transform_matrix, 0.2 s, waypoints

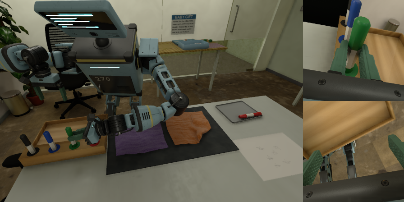R 381 -205 960, 0 -1 -100, -1 -100 1, 110. L 533 -57 862, 17 -96 -24, -98 -18 1, 19. Base. Camera 976 331 1351, -83 -7 -55, -8 100 -2
right matrix: 1.000 -0.009 0.003 0.381 -0.009 -1.000 -0.011 -0.205 0.003 0.011 -1.000 0.960; gripper: 0.110
left matrix: 0.047 -0.984 0.169 0.533 -0.235 -0.175 -0.956 -0.057 0.971 0.005 -0.240 0.862; gripper: 0.019
base: 0.000 0.000 0.000

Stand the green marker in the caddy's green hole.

left matrix: 0.047 -0.984 0.169 0.534 -0.237 -0.175 -0.956 -0.057 0.970 0.005 -0.241 0.859; gripper: 0.015
